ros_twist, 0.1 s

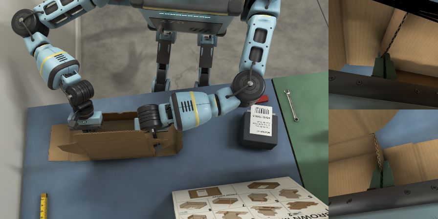R 559 -298 39, 61 11 -79, 17 -98 0, 2. L 481 -78 39, -15 -4 -99, 19 -98 1, 2. Base. Camera 836 38 1098, -38 -7 -92, -13 99 -3

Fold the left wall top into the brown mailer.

right_twist: {linear: {x: 0.000, y: 0.000, z: 0.000}, angular: {x: 0.00, y: 0.00, z: 0.00}}
right_gripper: {position: 0.000}
left_twist: {linear: {x: 0.000, y: 0.000, z: 0.000}, angular: {x: 0.00, y: 0.00, z: 0.00}}
left_gripper: {position: 0.000}
cmd_vel: {linear: {x: 0.000, y: 0.000}, angular: {z: 0.00}}
